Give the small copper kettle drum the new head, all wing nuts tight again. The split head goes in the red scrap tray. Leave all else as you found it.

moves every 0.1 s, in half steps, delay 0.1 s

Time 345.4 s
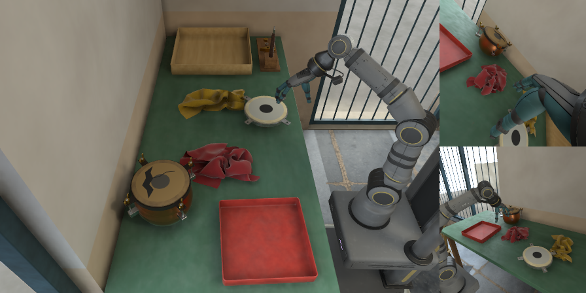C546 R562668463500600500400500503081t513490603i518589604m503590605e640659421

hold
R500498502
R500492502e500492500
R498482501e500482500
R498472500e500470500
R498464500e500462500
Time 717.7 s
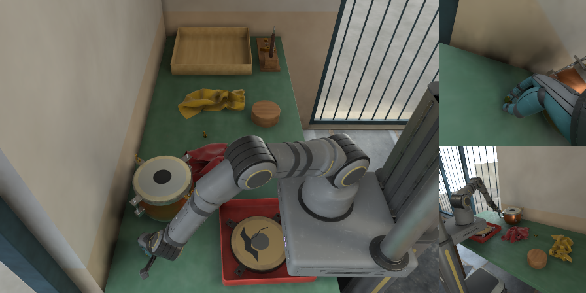C546 R449732364500600500432500573007t513530604i517549605m504549605e517625361

R496450501500482500500
R491424502500466500500
R487396501500448500500e535418543
R483372502500438500500
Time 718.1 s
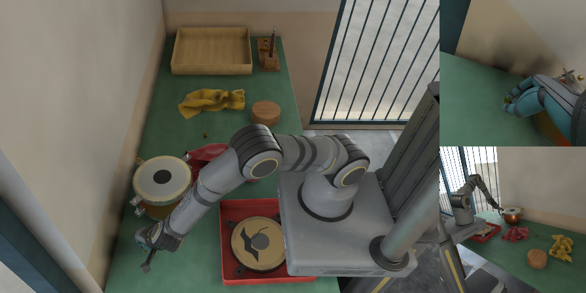C546 R447721364500600500420500560007t513530605i518548605m503549605e520615364

R481358502500430500500t501509497i500495498
R481360510500428498500t501511497i500494498m501496498
R482368523499424498500t501511496m501495498
R482394551499422498500i499494498
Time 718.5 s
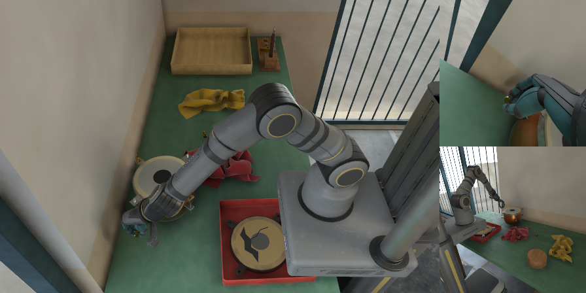C546 R445697365501600500402501521006t513530604i518548605m504549605e529600379

R486432587498424500500m500495498
R485468607498432501500
R481488606498444501500
R478498583498458501500
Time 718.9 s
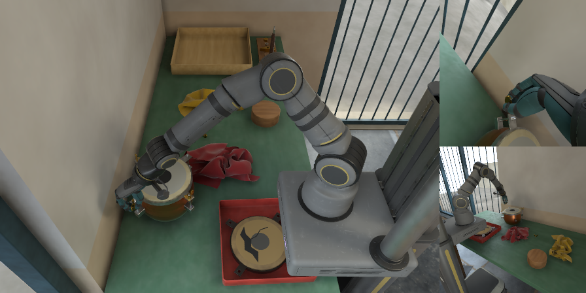C546 R442688381501600501402501478005t514531604i518548605m503549605e533603406

R483508554498474501500
R490520526
R496526509t500508497i500495498
R498524501t499506498i500496499
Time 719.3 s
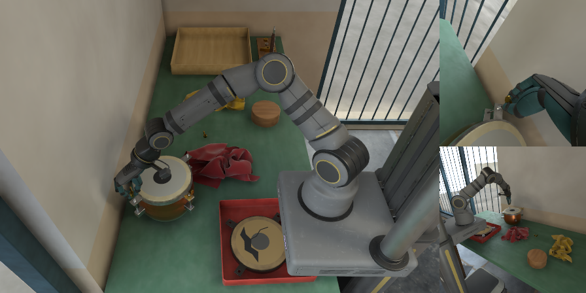C546 R439690388500600500406500467005t514531604i518548605m503549605e532611416

R500516500
Ri499497499
hold
hold
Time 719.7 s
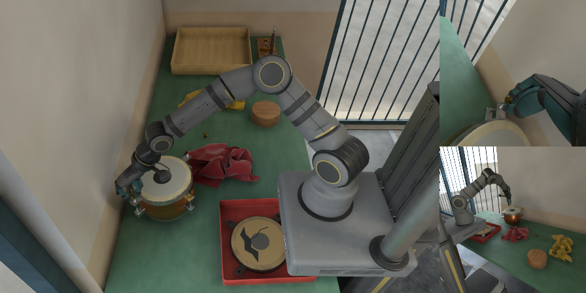C546 R439693388500600500405500467006t513530604i518548605m503549605e532611416

Re501510513
Re503518521
Re503526530
Re503528530
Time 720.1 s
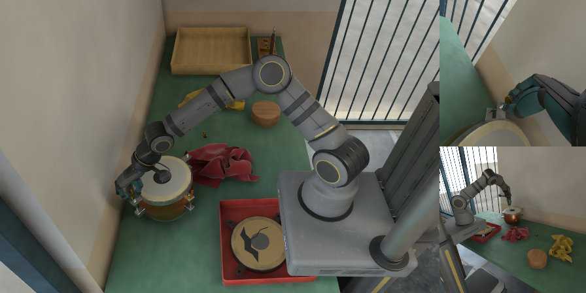C546 R439693388500600500405500467006t513530604i518548605m503549605e532614419

hold
hold
hold
R502502500
R504504499
